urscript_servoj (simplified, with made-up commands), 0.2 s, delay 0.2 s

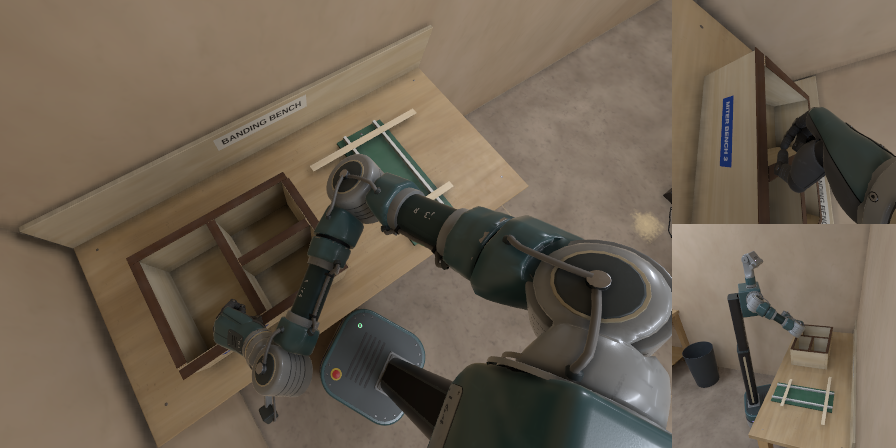R joints 54 19 -99 113 3 -97 63, 433 31 958, 25 -42 -88, 91 42 6, 0, tips 18 36 107, 19 51 108, 7 43 74, -10 40 66, -22 39 59. Torso joints 866. Base. Camera 275 -32 1645, 12 -30 -95, -88 -48 4
servoj([0.9368, 0.3381, -1.7358, 1.9662, 0.0498, -1.6975, 1.1023])
rq_move(255)
set_thumb([0.018, 0.036, 0.107])
set_index([0.019, 0.051, 0.108])
set_middle([0.007, 0.043, 0.074])
set_ring([-0.010, 0.040, 0.066])
set_little([-0.022, 0.039, 0.059])
set_torso([0.866])
set_base([0.000, 0.000, 0.0000])

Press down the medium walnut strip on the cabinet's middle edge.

servoj([1.0009, 0.4425, -1.8655, 2.0539, 0.0028, -1.5892, 0.9699])
set_thumb([0.018, 0.040, 0.106])
set_middle([0.007, 0.044, 0.074])
set_ring([-0.010, 0.041, 0.065])
set_little([-0.021, 0.039, 0.059])
set_base([0.000, 0.000, 0.0001])
